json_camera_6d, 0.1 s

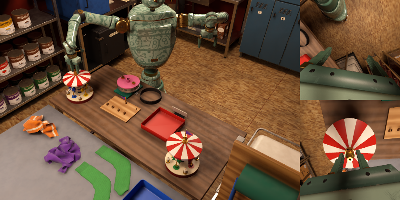R -536 -209 1963, 0 76 65, 88 31 -37, 38. L 421 -404 2021, -1 76 65, 98 -12 14, 110. Base. Camera 1352, 1 -76 -65
{"right": {"position": [-0.536, -0.209, 1.963], "rotation": [0.481, -0.571, 0.665, 0.877, 0.313, -0.365], "gripper": 0.038}, "left": {"position": [0.421, -0.404, 2.021], "rotation": [-0.187, -0.642, 0.743, 0.982, -0.118, 0.145], "gripper": 0.110}, "base": [0.000, 0.000, 0.000]}

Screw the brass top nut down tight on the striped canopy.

{"right": {"position": [-0.536, -0.208, 1.963], "rotation": [-0.022, -0.652, 0.758, 1.000, -0.008, 0.022], "gripper": 0.038}, "left": {"position": [0.422, -0.404, 2.021], "rotation": [-0.187, -0.642, 0.743, 0.982, -0.119, 0.144], "gripper": 0.110}, "base": [0.000, 0.000, 0.000]}
